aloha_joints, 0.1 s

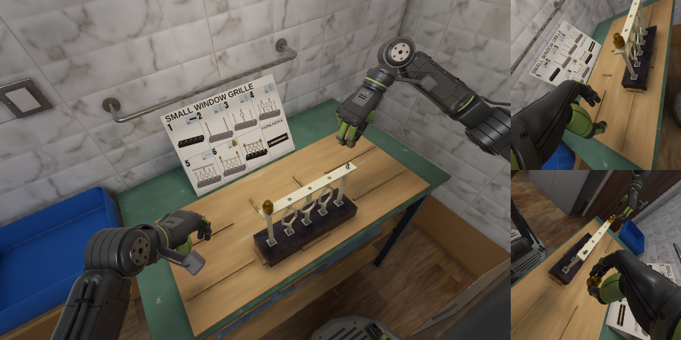R joints 66 40 -40 88 99 -99 -53, 480 -183 242, 2 0 -100, -13 99 0, 16, tips 15 33 124, 24 63 125, 5 65 125, -10 43 56, -22 41 51. L joints 81 79 -76 113 100 -59 -14, 435 295 210, -1 -1 -100, -70 71 0, 40, tips 15 -19 124, 24 -75 125, 6 -74 125, -10 -40 66, -22 -39 59. Torso joints 448. Base. Camera 132 265 731, 61 -27 -74, -49 -87 -10
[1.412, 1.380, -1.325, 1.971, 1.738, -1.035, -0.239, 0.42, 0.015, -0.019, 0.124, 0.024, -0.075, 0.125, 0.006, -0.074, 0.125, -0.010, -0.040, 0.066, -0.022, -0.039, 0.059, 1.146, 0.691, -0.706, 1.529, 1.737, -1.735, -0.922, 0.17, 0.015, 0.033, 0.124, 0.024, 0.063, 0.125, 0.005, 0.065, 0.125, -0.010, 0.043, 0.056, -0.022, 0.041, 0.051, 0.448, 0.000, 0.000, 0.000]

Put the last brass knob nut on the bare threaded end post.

[1.410, 1.381, -1.326, 1.971, 1.737, -1.032, -0.240, 0.42, 0.015, -0.019, 0.124, 0.024, -0.075, 0.126, 0.006, -0.074, 0.125, -0.010, -0.040, 0.066, -0.021, -0.039, 0.059, 1.211, 0.642, -0.762, 1.539, 1.839, -1.809, -0.995, 0.01, 0.016, 0.057, 0.114, 0.022, 0.050, 0.120, 0.005, 0.051, 0.119, -0.011, 0.042, 0.056, -0.021, 0.042, 0.052, 0.449, 0.000, 0.000, 0.000]
